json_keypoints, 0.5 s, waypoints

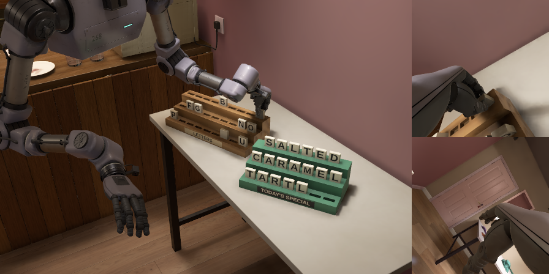R 422 -327 214, 38 -48 -79, 86 -13 49, 96, tips 15 -12 123, 26 105 124, 5 106 125, -16 106 122, -40 102 103. L 290 494 135, -13 6 -99, -5 -100 -5, 9, tips 15 -35 125, 21 -59 126, 5 -58 126, -11 -40 66, -27 -38 59. Base. Camera 1084 -852 965, -53 67 -52, 80 60 -4
{"right": {"points": [376.0, -269.0, 308.3, 371.9, -319.1, 184.9, 471.7, -334.0, 242.2], "thumb": [15.0, -12.1, 123.1], "index": [25.9, 105.4, 124.4], "middle": [5.0, 106.3, 125.3], "ring": [-16.1, 106.2, 121.7], "little": [-39.7, 102.0, 103.2]}, "left": {"points": [306.1, 486.4, 253.6, 289.5, 479.1, 134.1, 291.0, 507.9, 135.6], "thumb": [14.9, -34.6, 125.3], "index": [21.5, -58.7, 125.8], "middle": [5.0, -58.3, 125.8], "ring": [-11.3, -39.8, 65.6], "little": [-27.1, -37.9, 59.3]}, "base": [0.0, 0.0, 0.000]}

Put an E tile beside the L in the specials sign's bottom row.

{"right": {"points": [376.1, -269.9, 309.1, 371.9, -319.1, 185.3, 471.9, -333.9, 242.2], "thumb": [15.0, -12.0, 123.1]}, "left": {"points": [306.3, 485.8, 266.7, 289.9, 482.9, 147.4, 290.9, 502.9, 148.5], "thumb": [16.0, -47.1, 120.8], "index": [21.4, -54.6, 123.8], "middle": [5.0, -52.8, 122.8], "ring": [-11.4, -40.1, 59.7], "little": [-27.2, -38.0, 54.6]}, "base": [0.1, 0.2, 0.000]}
